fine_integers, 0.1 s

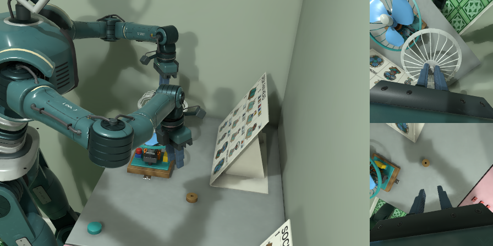R 444 -172 182, 15 8 -99, 50 -87 0, 31. L 443 232 212, 0 0 -100, -26 96 0, 15. Base. Camera 274 -1269 882, 15 87 -46, 99 -13 8
44387,-17224,18242,-29847,-7950,-2582,3090,44324,23226,21155,-4174,31135,43,1476,0,0,0

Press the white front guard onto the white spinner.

44383,-17223,18232,-29841,-7950,-2586,3090,43072,18586,22455,-4170,31161,16,0,-13,15,0
